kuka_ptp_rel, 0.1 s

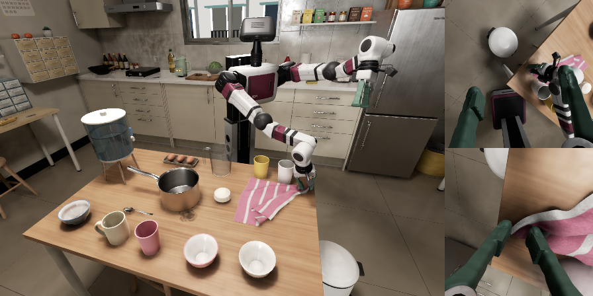R joints 58 -4 33 23 -81 -120, 572 -64 26, 2 31 -95, -69 -68 -24, 22. L joints 92 22 33 -147 109 -152, 617 95 400, 23 -24 -94, 22 -93 29, 100. Torso joints 727. Camera 1087 -750 687, -77 39 -50, 47 88 -3

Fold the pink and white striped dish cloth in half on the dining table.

R: PTP_REL {A1 0.94, A2 0.11, A3 0.89, A4 -0.20, A5 -2.33, A6 -0.05}
